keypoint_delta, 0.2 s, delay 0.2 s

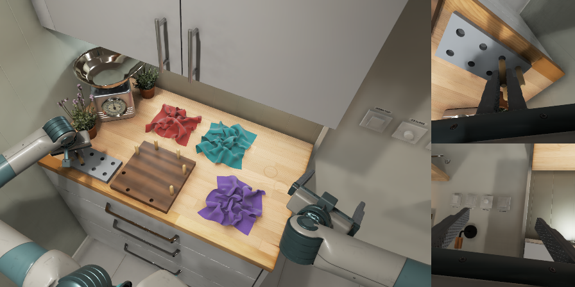R 341 691 394, 56 47 68, -77 0 64, 128. L -449 1007 692, -12 94 32, -93 0 -36, 13. Base. Camera 1092, 5 79 61, 100 -6 0

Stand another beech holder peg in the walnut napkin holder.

R500500500500500500500500500 L575472462511500505488500496 B500500500
